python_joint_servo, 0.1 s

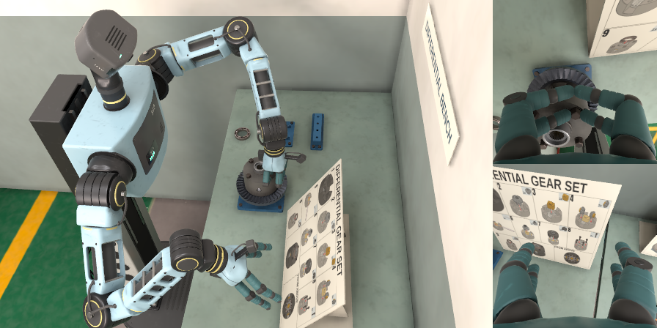R joints 1 44 25 133 -121 90 -86, 469 -340 260, 69 19 -70, 27 -96 0, 112, tips 18 -66 131, 19 65 131, -19 65 132, -19 -66 131. L joints 107 22 -120 100 -78 65 -24, 446 59 114, 0 0 -100, -9 -100 0, 0, tips 19 6 110, 19 -8 109, -19 -12 109, -19 15 109. Torso joints 727. Base. Camera 576 -836 1223, -16 64 -75, 99 14 -8
right.servo_j([0.015, 0.768, 0.440, 2.316, -2.110, 1.575, -1.508])
right.gripper.move(0.112)
right.move_thumb(0.018, -0.066, 0.131)
right.move_index(0.019, 0.065, 0.131)
right.move_middle(-0.019, 0.065, 0.132)
right.move_ring(-0.019, -0.066, 0.131)
left.servo_j([1.861, 0.381, -2.087, 1.739, -1.353, 1.134, -0.424])
left.gripper.move(0.000)
left.move_thumb(0.019, 0.006, 0.110)
left.move_index(0.019, -0.008, 0.109)
left.move_middle(-0.019, -0.012, 0.109)
left.move_ring(-0.019, 0.015, 0.109)
torso.move(0.727)
base.move(0.000, 0.000, 0.000)

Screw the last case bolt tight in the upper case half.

right.gripper.move(0.111)
left.servo_j([1.859, 0.378, -2.087, 1.737, -1.354, 1.134, -0.433])
left.move_thumb(0.019, 0.003, 0.108)
left.move_index(0.019, -0.005, 0.106)
left.move_middle(-0.019, -0.008, 0.107)
left.move_ring(-0.019, 0.011, 0.106)
